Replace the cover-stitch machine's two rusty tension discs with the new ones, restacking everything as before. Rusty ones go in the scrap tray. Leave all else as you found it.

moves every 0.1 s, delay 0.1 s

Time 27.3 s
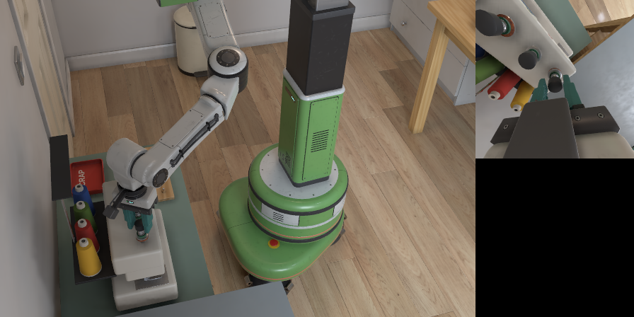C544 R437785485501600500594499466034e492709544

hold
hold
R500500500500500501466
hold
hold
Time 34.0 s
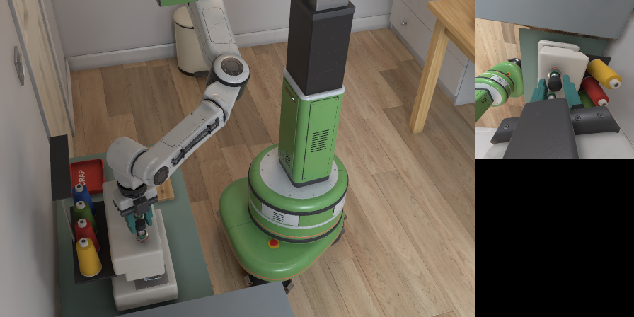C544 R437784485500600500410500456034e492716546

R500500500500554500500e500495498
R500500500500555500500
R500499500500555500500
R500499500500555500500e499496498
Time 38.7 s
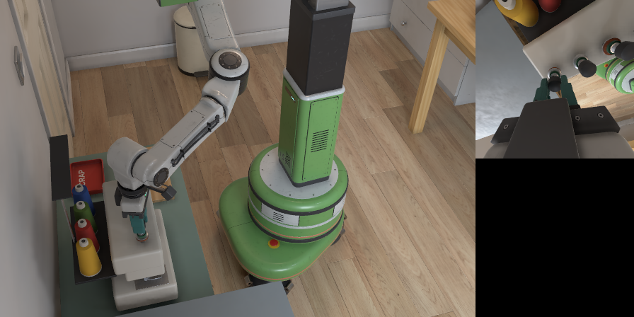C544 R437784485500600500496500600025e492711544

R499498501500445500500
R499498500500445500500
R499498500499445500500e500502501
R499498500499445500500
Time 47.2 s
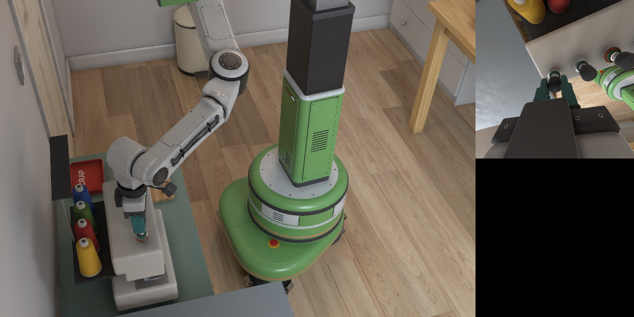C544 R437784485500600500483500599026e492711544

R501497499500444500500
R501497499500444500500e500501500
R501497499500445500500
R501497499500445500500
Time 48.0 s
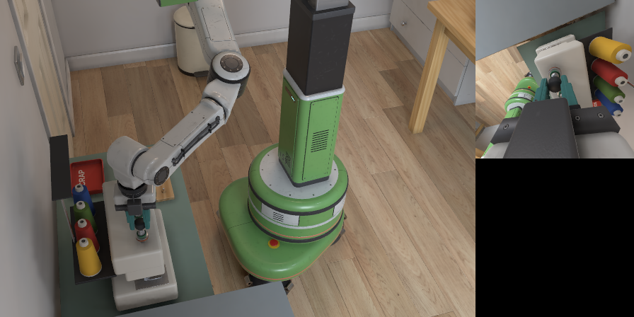C544 R437783485500600500401500485026e492714545

R500500500500492500500
hold
hold
R501494500500502500500
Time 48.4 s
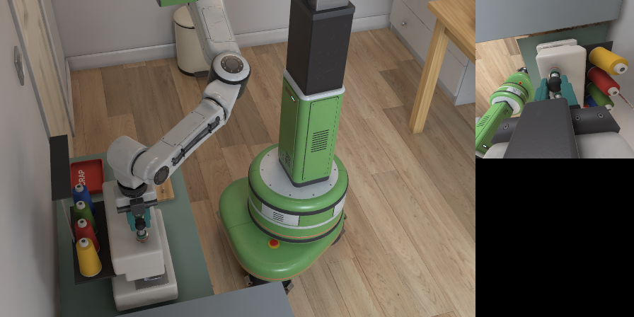C544 R437783485500600500404500472026e492714545

R501488502500503500500
R501482507500505500500
R502480513500507500500
R502485514500507500500
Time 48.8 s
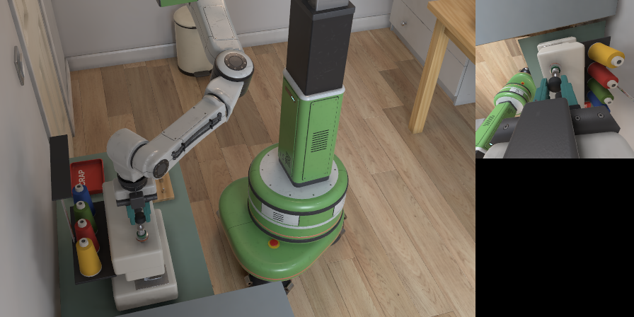C544 R437778486500600500403500478026e494713545

R502493513500507500500
R502499513501508500500
R503500517501509500500e512499505
R504500528500511500500e520500509
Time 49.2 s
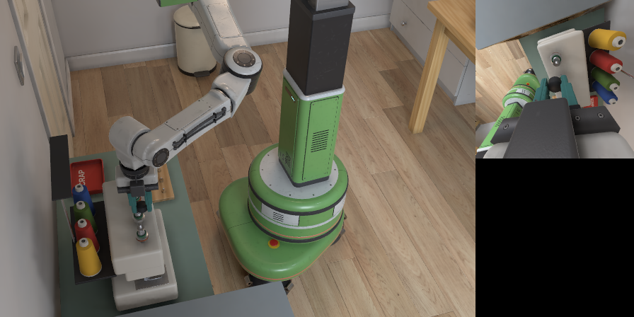C544 R439775492500600500401500489026e499712547

R507499540500513500500e527502514
R509499549500515500500e530505518
R509500554501517500500e531504520
R508502556501518500500
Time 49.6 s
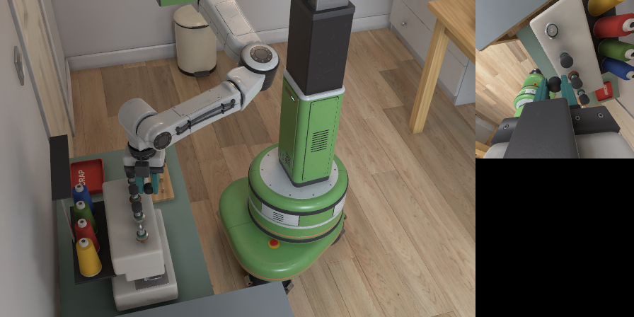C544 R442775510500600499400500509026e510713553

R508504556501519500500
R506509555501519499500
R504514552501519499500e517506516
R502520549501519500500e514508515
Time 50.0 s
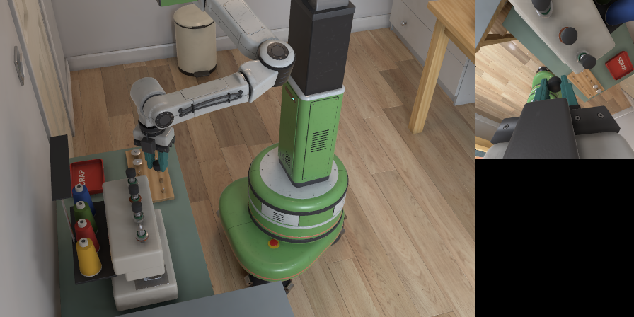C544 R445778533500600500407500536026e521715561

R500525546500519500500e509511513
R497531543500519500500e504514511
R495536540501519500500e500515508
R494540537501518500500
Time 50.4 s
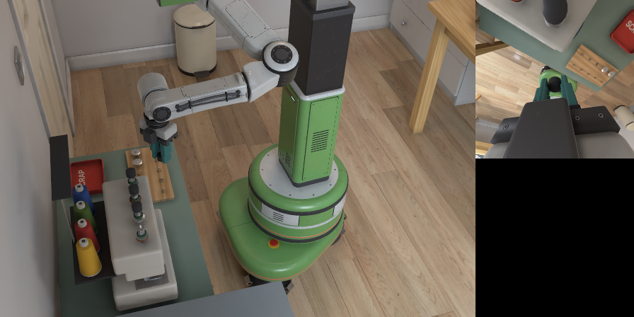C544 R444790552500600499421500561026e525720567

R493542534500518500500
R493538530500516500500
R494532525500514500500
R495524518500511500500
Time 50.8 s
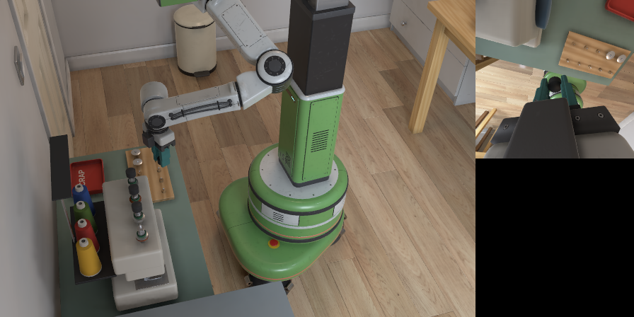C544 R442807566500600500438500578026e523727569

R497517512500509500500
R498514509500510500500
R498514509500511500500
R497515509500510500500
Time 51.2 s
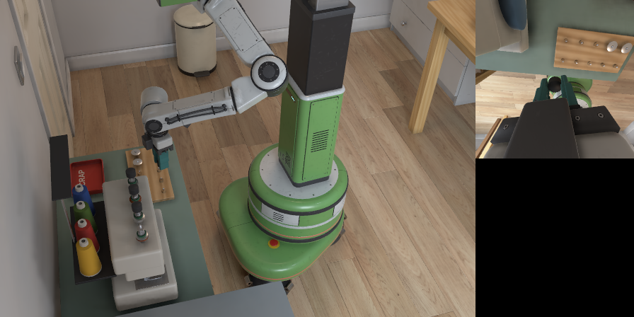C544 R440815571500600500451500587026e520730568

R497518510500508500500
R497528511500508500500
R498538512500509500500
R498542509500510500500
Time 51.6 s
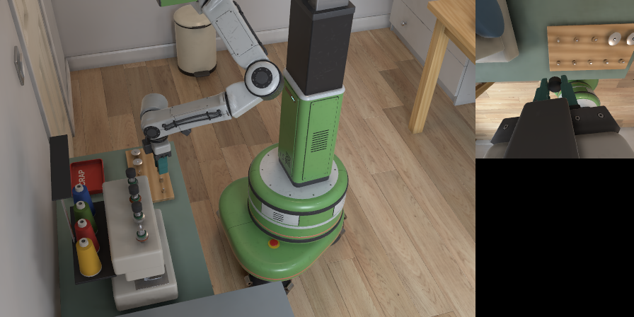C544 R439825576500600500463500593026e516734568

R499540505500509500500
R499530503500507500500
R500518501500505500500
R501508500500503500500
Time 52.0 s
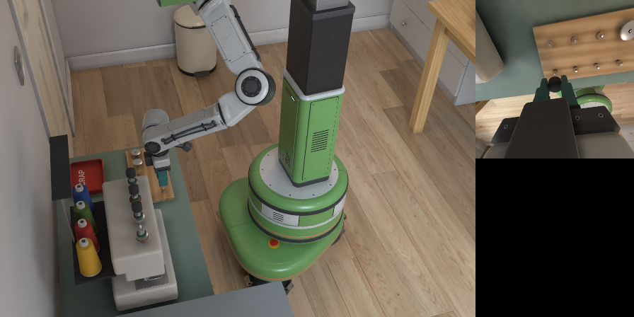C544 R439840578500600500474500597026e510740568

R500502500
hold
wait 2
R499503500
R499507500
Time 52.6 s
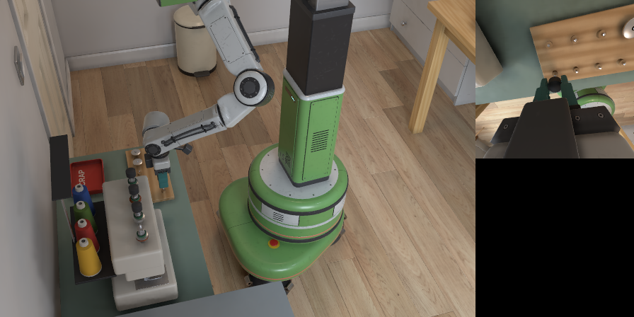C544 R439841578500600500476500597026e510740568

R499511501
R499512501
R500511500
R501509500
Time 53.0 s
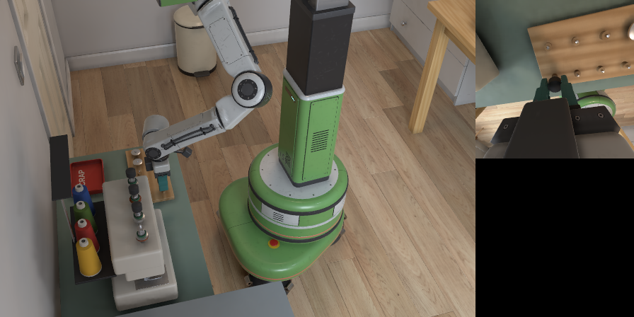C544 R438845578500600500476500597026e508743569

R501507500
R500506500
hold
hold
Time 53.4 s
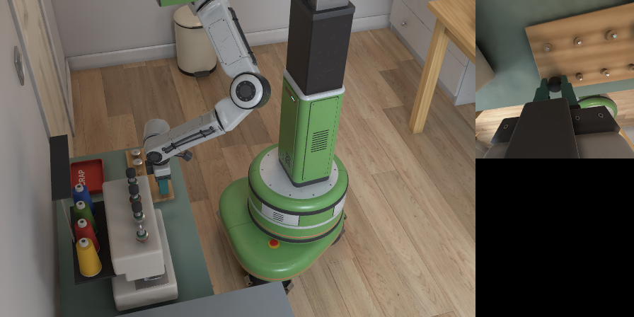C544 R438849578500600500476500597026e507744570

hold
R500500500500500500510
R500500500500500500509
hold
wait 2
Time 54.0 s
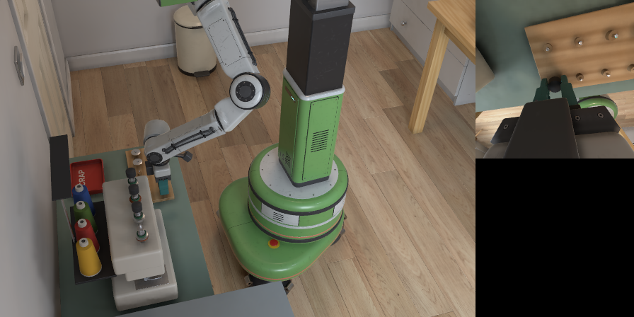C544 R438849578500600500476500597030e507744570

hold
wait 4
R500494500500500500493
R500487500
R500476500
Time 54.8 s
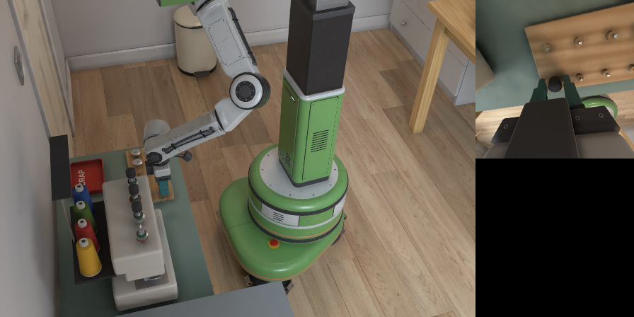C544 R438848578500600500476500597035e507744570

R500465499
R500455496e513480492
R500450492
R500448487
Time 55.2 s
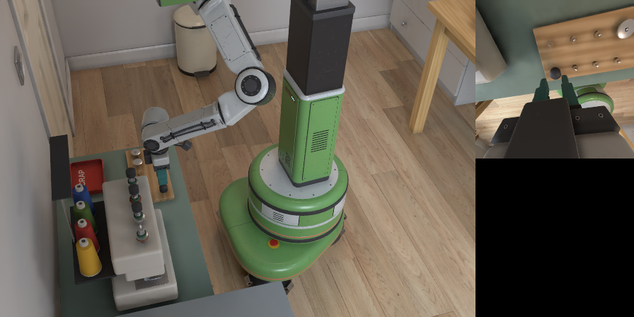C544 R438834577500600500476500597028e511737567

R500449483
R500451479
R499453474
R499455469
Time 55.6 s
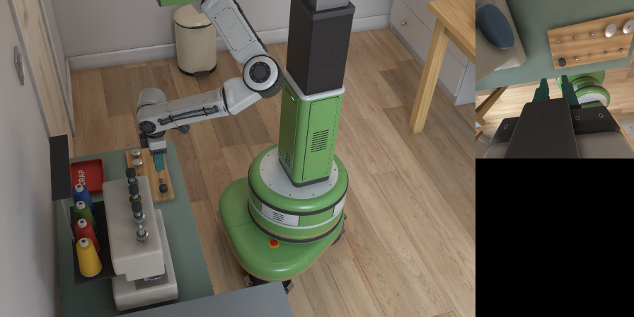C544 R438813570500600500476500597028e515725561

R499458465
R500462462
R500465459
R499468456
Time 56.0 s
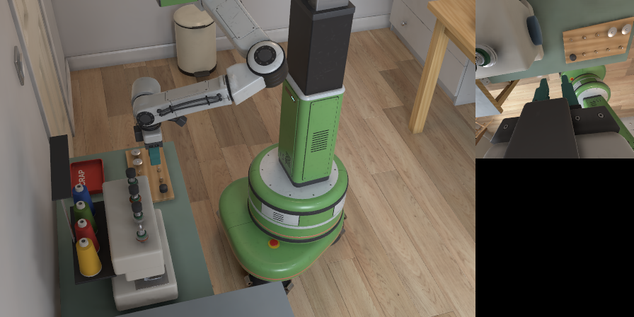C544 R438795556500600500476500597028e517712557

R499471454
R500474453
R500476452
R499479450
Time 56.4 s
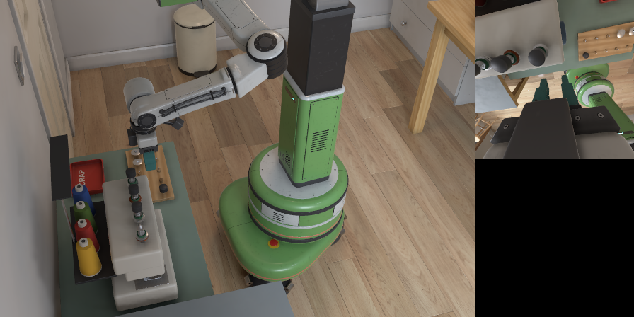C544 R438782537500600500476500597028e516703553

R500483449e487489490
R500486448e484490489
R500489447e482494489
R500492447e478497488
